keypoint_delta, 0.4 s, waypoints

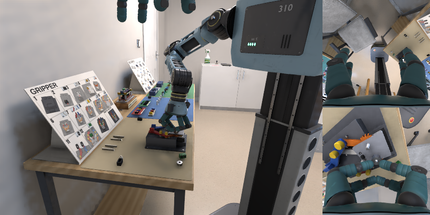R 47 342 660, -13 98 -16, 78 0 -62, 9, tips 19 -12 109, 19 13 109, -19 4 107, -19 -6 107. L -17 -46 293, 0 100 0, -50 0 87, 112, tips 19 66 131, 19 -66 131, -19 -66 131, -19 66 131. Base. Camera 401, 0 33 94, 100 0 0

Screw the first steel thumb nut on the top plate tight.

R501501501489499509508499492t500494500i500507500m500512501r500491501 L500500501500499499500499499 B500500500
